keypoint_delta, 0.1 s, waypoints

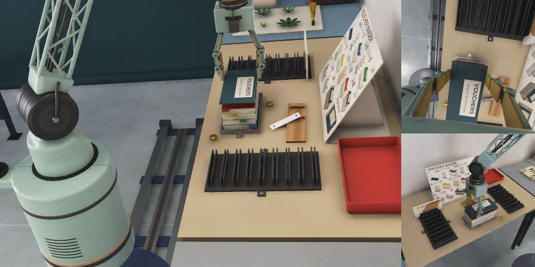R 25 814 1544, 0 100 0, 99 0 -13, 110. Camera 942, -8 56 83, 99 13 0

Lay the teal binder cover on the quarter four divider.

R501504503512500502487501500
